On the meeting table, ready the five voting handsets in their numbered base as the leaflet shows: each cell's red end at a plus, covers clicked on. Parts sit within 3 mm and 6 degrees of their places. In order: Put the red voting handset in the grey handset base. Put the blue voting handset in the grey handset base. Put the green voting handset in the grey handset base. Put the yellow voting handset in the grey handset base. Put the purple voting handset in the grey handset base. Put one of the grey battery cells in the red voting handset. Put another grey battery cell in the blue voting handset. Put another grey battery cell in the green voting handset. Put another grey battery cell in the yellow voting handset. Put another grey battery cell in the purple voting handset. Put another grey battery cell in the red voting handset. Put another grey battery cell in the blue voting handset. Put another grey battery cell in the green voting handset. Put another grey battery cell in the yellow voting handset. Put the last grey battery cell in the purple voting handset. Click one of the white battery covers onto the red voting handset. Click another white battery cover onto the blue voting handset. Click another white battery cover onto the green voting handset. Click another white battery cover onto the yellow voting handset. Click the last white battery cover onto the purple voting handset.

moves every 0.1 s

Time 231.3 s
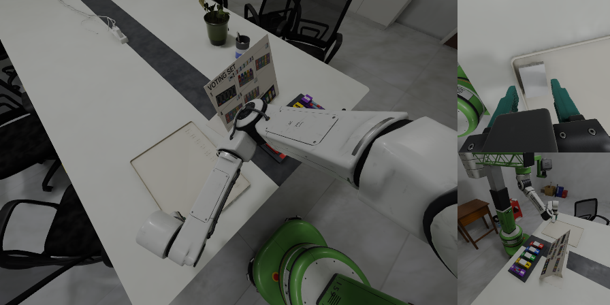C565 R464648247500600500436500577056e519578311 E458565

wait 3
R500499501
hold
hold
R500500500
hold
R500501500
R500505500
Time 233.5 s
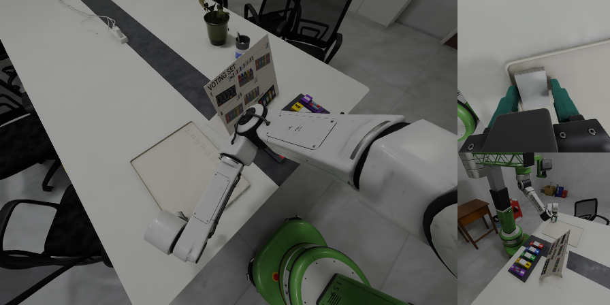C565 R464656248500600500437500577050e520580309 E458565

hold
hold
hold
hold
R501488500
R503475502
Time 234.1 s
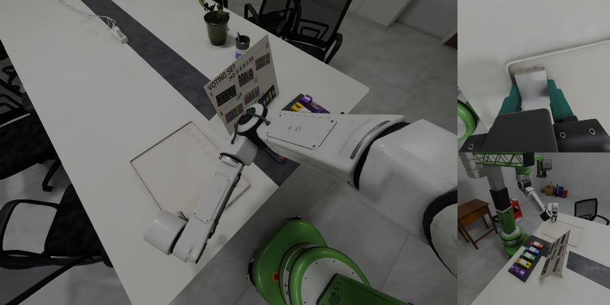C565 R464656247500600500437500577044e520580309 E458565

R512464512500503500500e509485519
R523461523500507500500
R535469533500509500500
R543481540500510500500
R547492545500512500500
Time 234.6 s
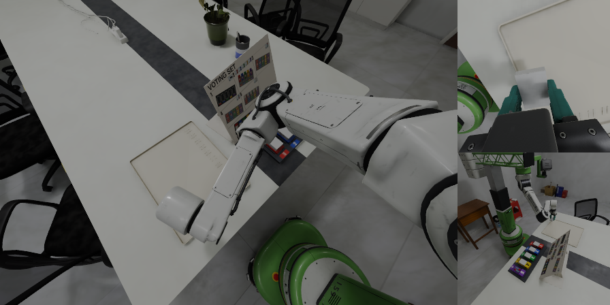C565 R477638261499600500446499584044e537572322 E458565

R548498546500513500500e567481521
R548500545501513500500
R548500545501513500500
R548500545500514500500
R548500545500515501500
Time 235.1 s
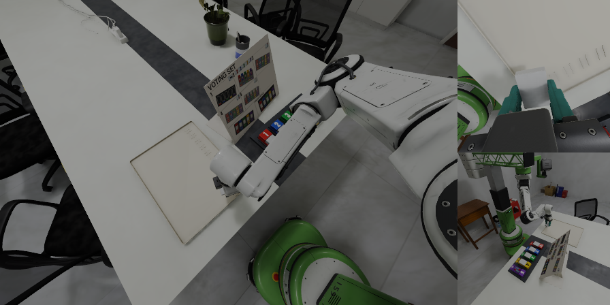C565 R503637285498600501468498595044e574561329 E458565

R547500545501516501500
R547500546501516500500
R547500546501516500500
R548500545501516501500
R548499545501516501500
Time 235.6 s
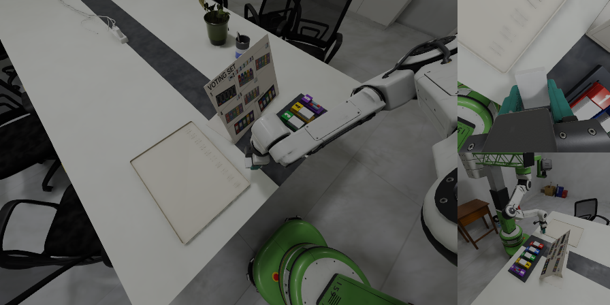C565 R528637309497600503498497600044e608546320 E458565

R547499545501516500500e539472478
R547500546502516500500e537485471
R547500546502516500500e533493469
R548499545501516500500
R547499545501516500500
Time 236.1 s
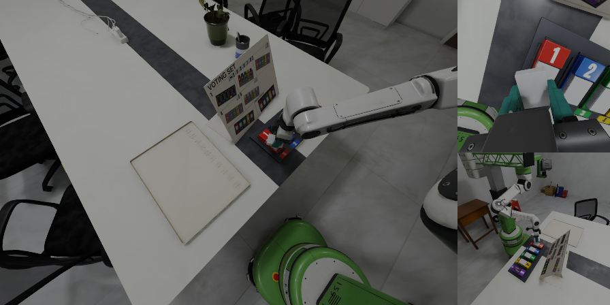C565 R554637333498600506527495596044e626537306 E458565

R547500545502516501500
R547500545502515501500
R548499545501515500500
R548499546501514500500e501489501
R548499545501513500500
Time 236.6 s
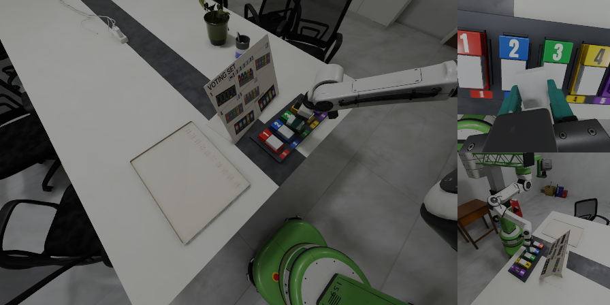C565 R577637355498600508551494586044e630531302 E458565

R547499545501513500500
R547500545501512499500
R547501545501511499500e491504510
R546503543502510500500e488509514
R543506540501509500500e484513516
